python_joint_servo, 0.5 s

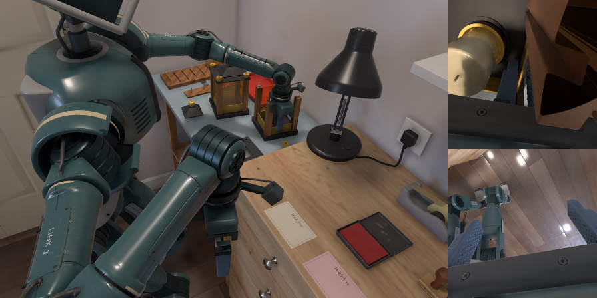R joints 111 92 -86 135 -73 108 -134, 269 -349 1075, 0 -1 -100, 0 -100 1, 110. L joints 69 37 -80 70 74 -81 43, 554 260 832, 1 1 -100, 17 -98 0, 13. Torso joints 408. Base. Camera 236 -692 1597, 9 74 -67, 99 -13 0
right.servo_j([1.932, 1.602, -1.506, 2.361, -1.268, 1.881, -2.338])
right.gripper.move(0.110)
left.servo_j([1.196, 0.653, -1.400, 1.226, 1.298, -1.406, 0.744])
left.gripper.move(0.013)
torso.move(0.408)
base.move(0.000, 0.000, 0.000)

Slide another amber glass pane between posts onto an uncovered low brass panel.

left.servo_j([1.280, 0.702, -1.349, 1.316, 1.336, -1.536, 0.785])
